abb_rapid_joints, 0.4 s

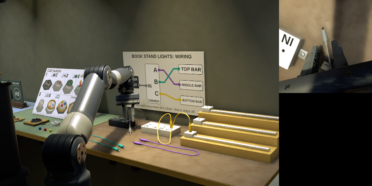R joints -24 64 27 -7 107 -20, 604 212 58, -24 -23 -94, -68 74 -1, 26. Torso joints 388. Base. Camera -545 -829 497, 75 63 -20, 63 -77 -7
MoveAbsJ [-23.7,64.4,26.8,-6.6,106.6,-19.7], vmax, fine, tool0;
g_MoveTo 26.2;
Set_torso [388.0];
Set_base [0.0,0.0,0.0];

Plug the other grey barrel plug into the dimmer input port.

MoveAbsJ [-23.2,63.1,34.5,-6.4,100.5,-18.6], vmax, fine, tool0;
Set_base [0.0,-0.1,0.0];
